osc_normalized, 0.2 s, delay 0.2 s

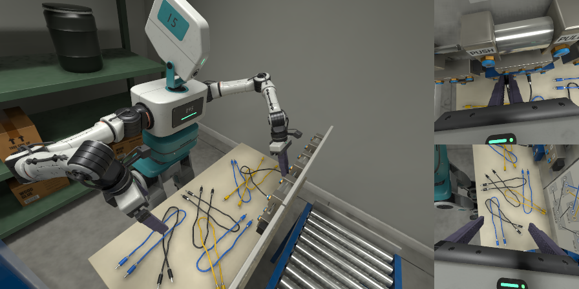R 374 -400 249, 12 38 -92, 96 -30 0, 128. L 615 151 165, 46 -1 -89, -4 -100 -1, 13. Base. Camera 672 -615 764, -40 70 -59, 80 58 14

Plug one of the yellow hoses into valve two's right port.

[0.000, 0.000, 0.000, 0.000, 0.000, 0.000, -1.00, -0.001, 0.003, 0.002, 0.000, 0.000, 0.000, 0.57, 0.000, 0.000, 0.000]
